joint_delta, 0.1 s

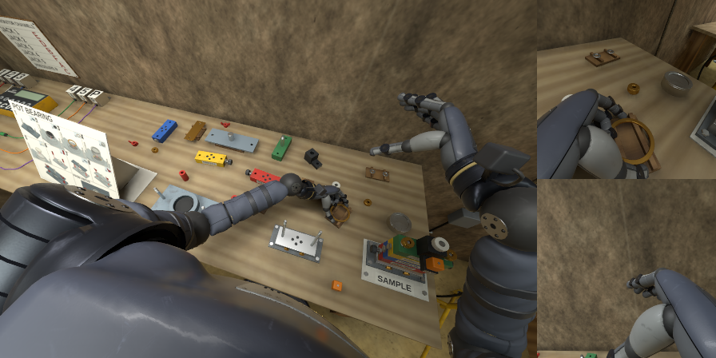R joints 24 23 -18 141 28 -69 63, 478 -51 413, 36 77 -53, 89 -11 43, 96, tips 15 -12 123, 21 106 124, 4 106 125, -13 107 122, -28 104 102. L joints 16 12 -39 83 57 -41 14, 477 -69 22, -25 -69 -68, -94 34 0, 45, tips 15 -5 124, 15 -88 125, 6 -43 74, -10 -40 66, -21 -39 60. Torso joints 801. Base. Camera 113 31 678, 48 24 -84, 44 -90 0

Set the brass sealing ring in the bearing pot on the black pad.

L500500500500500500501497t500499500i500502500m500500500r500500500l500500500
